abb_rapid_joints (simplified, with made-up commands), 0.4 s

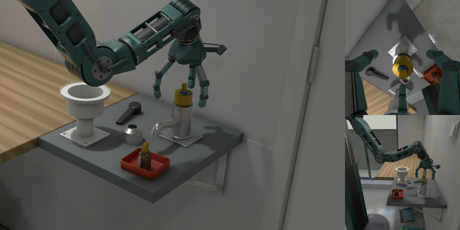R joints 3 28 87 20 -80 151, 584 9 1008, 0 0 -100, -87 -48 0, 120, tips 0 -69 152, 59 34 153, -59 34 153. Torso joints 814. Base. Camera -416 -964 1606, 64 64 -43, 73 -68 8
MoveAbsJ [3.1,27.8,86.7,20.1,-79.9,150.5], v10, fine, tool0;
g_MoveTo 119.8;
Set_thumb [0.0,-68.7,152.4];
Set_index [58.5,33.8,153.0];
Set_middle [-59.2,34.2,152.7];
Set_torso [813.6];
Set_base [0.0,0.0,0.0];

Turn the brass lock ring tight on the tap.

MoveAbsJ [4.3,21.5,97.3,20.6,-84.2,151.1], v150, fine, tool0;
g_MoveTo 120.5;
Set_thumb [0.0,-68.4,152.4];
Set_index [58.9,33.8,152.9];
Set_middle [-59.3,34.6,152.6];
Set_base [0.2,0.0,0.0];
